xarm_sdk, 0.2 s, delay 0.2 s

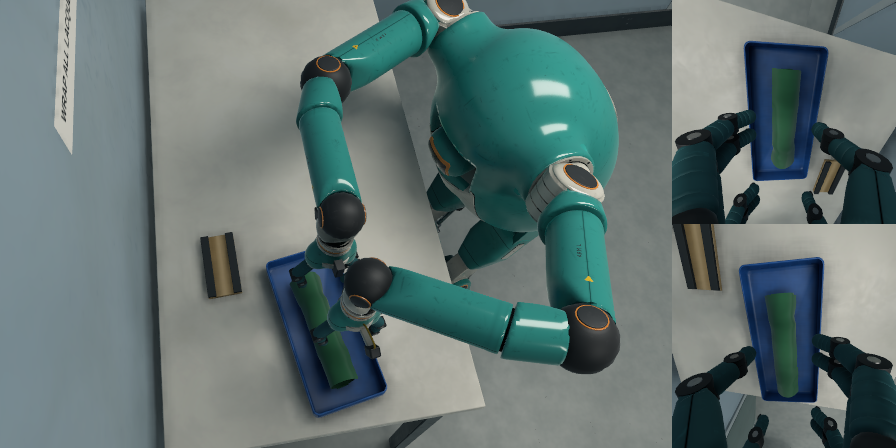R 505 152 154, 9 -1 -100, -99 9 -9, 62, tips 0 -40 145, 12 39 146, -12 39 146. L 513 267 153, 9 -1 -100, 99 -8 9, 62, tips 0 40 146, 12 -39 146, -12 -39 147. Base. Camera 703 529 1197, -23 -40 -89, -91 41 5
right.set_servo_cartesian([504.6, 151.6, 153.7, -174.6, -0.3, -95.2])
right.set_gripper_position(416)
right.move_thumb(0.0, -40.0, 145.5)
right.move_index(11.5, 38.5, 146.5)
right.move_middle(-11.5, 39.1, 146.4)
left.set_servo_cartesian([512.6, 266.6, 152.6, 174.8, 0.3, 85.6])
left.set_gripper_position(416)
left.move_thumb(0.0, 39.9, 145.5)
left.move_index(11.5, -38.6, 146.4)
left.move_middle(-11.5, -39.1, 146.5)
base.move(0.0, 0.0, 0.0)

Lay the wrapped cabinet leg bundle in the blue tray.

finish()
